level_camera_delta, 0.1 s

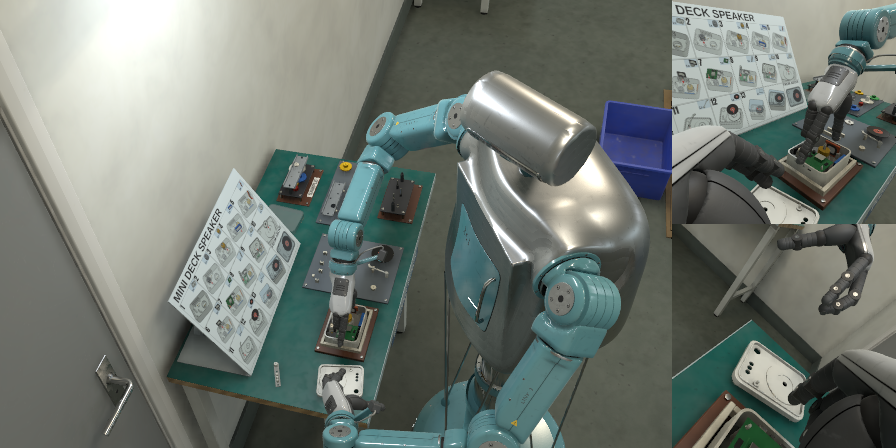R -63 1497 1008, 1 100 -3, -26 -2 -97, 70, tips 15 -11 123, 15 105 124, 6 43 74. L -33 1440 795, 52 67 53, 71 0 -70, 96, tips 15 12 123, 21 -106 124, 4 -106 125. Base. Camera 2367, -4 75 66, 100 6 0

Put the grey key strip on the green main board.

R491490495501498503481t500516501i500488501m500500500 B500500500
